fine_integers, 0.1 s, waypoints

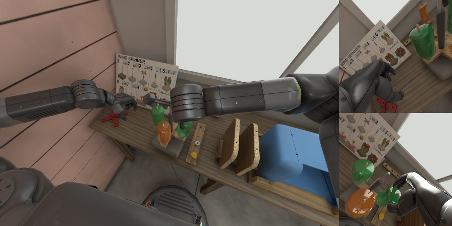R 370 44 981, -2 -2 -100, 100 -3 -2, 48, tips 15 14 124, 23 77 125, 6 77 125, -10 43 56, -22 42 50. L 385 306 922, 0 1 -100, -97 26 0, 35, tips 15 -12 124, 15 -81 125, 6 -44 74, -10 -40 66, -22 -39 59. Base. Head 16 48. Camera 90 24 1367, 60 18 -78, 27 -96 -1
37001,4449,98135,22525,21851,-461,4752,1523,1448,12408,2339,7698,12496,583,7701,12519,-1002,4290,5589,-2194,4180,5049,38488,30566,92246,-19068,24912,57,3519,1498,-1245,12446,1465,-8145,12540,604,-4384,7374,-990,-4000,6585,-2164,-3894,5903,0,0,0,2721,8418

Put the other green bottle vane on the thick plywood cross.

36939,4512,98302,22347,21975,-376,5076,1530,1253,12403,2353,7943,12532,584,7926,12522,-1013,4314,5583,-2124,4098,5091,38468,30611,92243,-19066,24995,-67,3520,1489,-1256,12447,1467,-8163,12541,605,-4385,7385,-995,-3997,6504,-2140,-3897,5914,-21,14,1,2726,8379
